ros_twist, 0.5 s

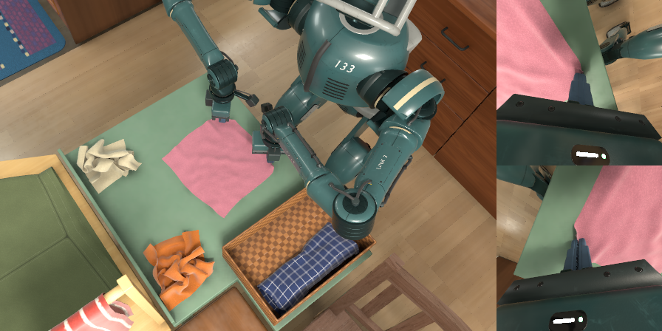R 326 -138 13, 0 0 -100, 67 74 0, 2. L 295 46 13, -2 0 -100, -79 61 1, 0. Base. Camera 734 437 1212, -28 -31 -91, -79 61 4

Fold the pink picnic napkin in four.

right_twist: {linear: {x: 0.000, y: 0.000, z: 0.000}, angular: {x: 0.00, y: 0.00, z: 0.00}}
right_gripper: {position: 0.000}
left_twist: {linear: {x: -0.001, y: 0.001, z: 0.024}, angular: {x: 0.00, y: -0.01, z: -0.10}}
left_gripper: {position: 0.000}
cmd_vel: {linear: {x: 0.000, y: 0.000}, angular: {z: 0.000}}
